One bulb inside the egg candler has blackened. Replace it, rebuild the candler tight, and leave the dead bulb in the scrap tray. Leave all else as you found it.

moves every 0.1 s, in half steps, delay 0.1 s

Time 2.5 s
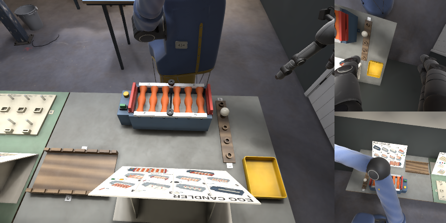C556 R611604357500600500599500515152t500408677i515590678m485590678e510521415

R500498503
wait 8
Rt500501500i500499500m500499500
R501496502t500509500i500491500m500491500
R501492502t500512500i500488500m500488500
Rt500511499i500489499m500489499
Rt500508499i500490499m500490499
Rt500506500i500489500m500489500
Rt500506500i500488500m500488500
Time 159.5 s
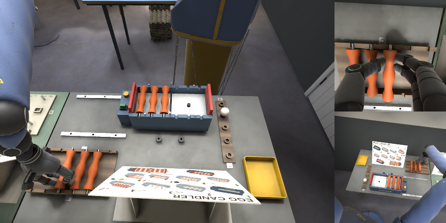C556 R396678293500599487400500506019t500478676i515520677m485519678e399545406

R503512500
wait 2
Rt500513496i500489497m500488496
Rt500501500i500499500m500499500
Rt500499500i500501500m500501500
Rt500498500i500503500m500503500
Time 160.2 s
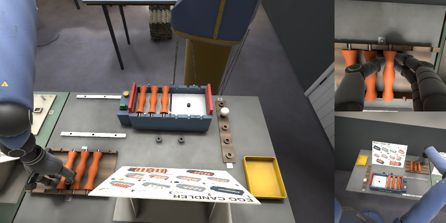C556 R396678293499599487400500506021t500477676i515521677m485520678e399546406

Rt500497500i500503500
Rm500502500
hold
Rt500501500
hold
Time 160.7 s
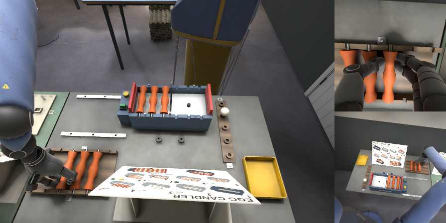C556 R396679293499599487400500506027t500474676i515524677m485523678e399546405

hold
R503488503
R502470506t500499500i500501500m500503500
R502452509503500500500t500498500
R504438510508500501500
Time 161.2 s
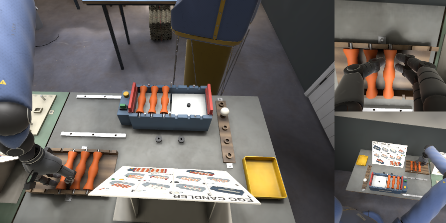C556 R396672294499599489400500506029t500474676i515525677m485525678e399543407

R504444510514500501500i500501501
R504466510518500500500
R502484506517500498500t500499501
R503494503510500499500
hold
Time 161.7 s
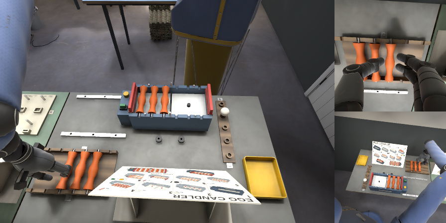C556 R397666296500600500400500506031t500472677i515526678m485526678e406538401

hold
hold
hold
hold
hold
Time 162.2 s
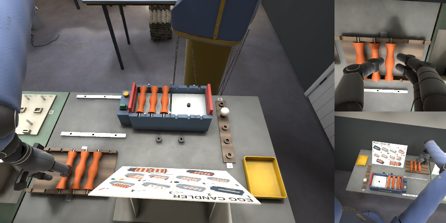C556 R397666296500600500400500506031t500472677i515526678m485526678e406538400

R503496503
hold
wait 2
Rt500497501i500503501m500504501
Rt500482505i500519504m500519504
Rt500463506i500536505m500538505
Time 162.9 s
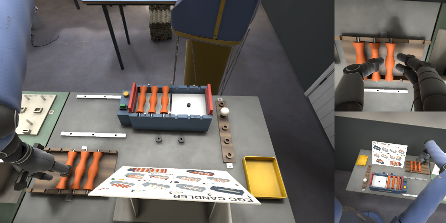C556 R397666296500600500400500506035t500470678i515528679m485528679e406538400

Rt500448500i500553500m500554500
Rt500456495i500546495m500541496
Rt500475494m500527494
Rt500487495
Rt500494498
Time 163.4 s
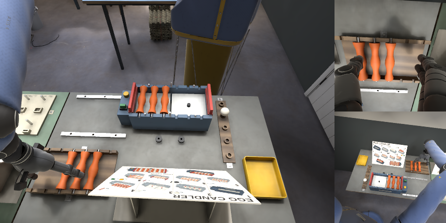C556 R397666296500600500400500506152t500411677i515589678m485589679e406538400

hold
R504494505t500506501i500496500m500496500
R517486520500498500500t500513500i500488500m500488500
R531476539500494500500t500512500i500488500m500488500
R543468556500492500500t500509499i500489499m500489499
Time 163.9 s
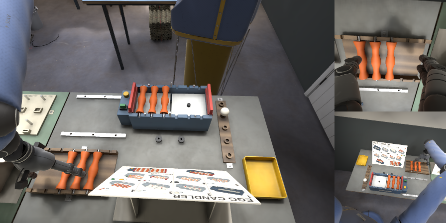C556 R400664300500600500400500504137t500419677i515579679m485579679e403535404

R549464563500490500500t500507500i500489500m500489500
R552464566502488499500t500506500i500489500m500489500
R553464568502488499500t500506500i500488500m500488500
R553464565502490499500t500507500i500489500m500488500e482468537
R553464565502490499500t500508500i500488500m500488500
